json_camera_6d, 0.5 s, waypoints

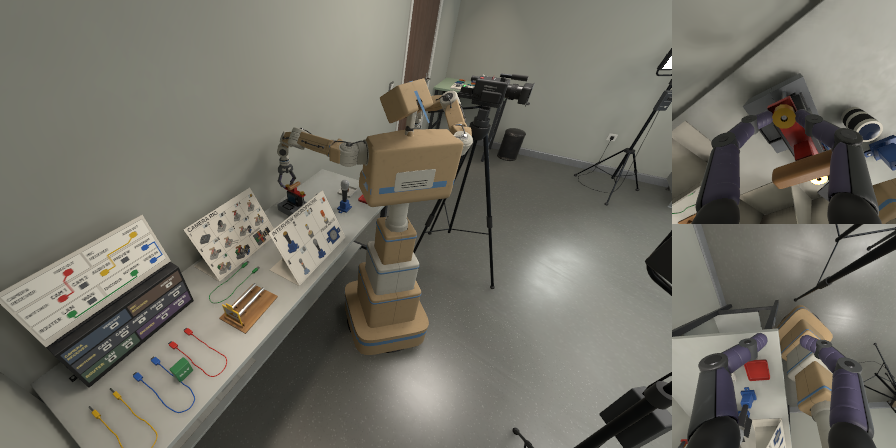R 485 -481 2039, 1 78 63, 77 40 -50, 38, tips 0 -28 146, 0 27 146. L -299 -239 1948, 1 78 63, 89 -28 35, 24, tips 0 21 145, 0 -20 146. Base. Camera 2033, 0 -78 -63
{"right": {"position": [0.485, -0.481, 2.039], "rotation": [0.638, -0.485, 0.599, 0.770, 0.396, -0.500], "gripper": 0.038, "thumb": [0.000, -0.028, 0.146], "index": [0.000, 0.027, 0.146]}, "left": {"position": [-0.299, -0.239, 1.948], "rotation": [-0.448, -0.557, 0.699, 0.894, -0.283, 0.346], "gripper": 0.024, "thumb": [0.000, 0.021, 0.145], "index": [0.000, -0.020, 0.146]}, "base": [0.000, 0.000, 0.000]}

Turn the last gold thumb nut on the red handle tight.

{"right": {"position": [0.485, -0.481, 2.039], "rotation": [0.638, -0.486, 0.598, 0.770, 0.395, -0.500], "gripper": 0.038, "thumb": [0.000, -0.028, 0.145], "index": [0.000, 0.027, 0.146]}, "left": {"position": [-0.299, -0.243, 1.945], "rotation": [-0.832, -0.343, 0.436, 0.555, -0.524, 0.646], "gripper": 0.026, "thumb": [0.000, 0.021, 0.145], "index": [0.000, -0.021, 0.146]}, "base": [0.000, 0.000, 0.000]}
